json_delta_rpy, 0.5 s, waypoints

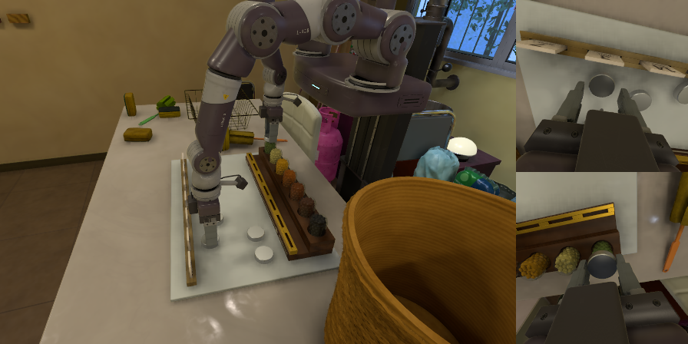R 216 -116 126, 0 0 -100, 0 -100 0, 47. L 484 255 49, 0 0 -100, 0 -100 0, 59. Base. Camera 512 809 582, -22 -81 -54, -97 24 3

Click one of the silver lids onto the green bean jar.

{"right": {"position": {"x": 0.2, "y": -1.3, "z": -9.4}, "grip": 0.40}, "left": {"position": {"x": 0.5, "y": 0.3, "z": -0.3}, "rotation": {"roll": 0.0, "pitch": -0.1, "yaw": 0.0}}, "base": {"forward": -0.1, "left": 0.0, "turn_left": 0.0}}
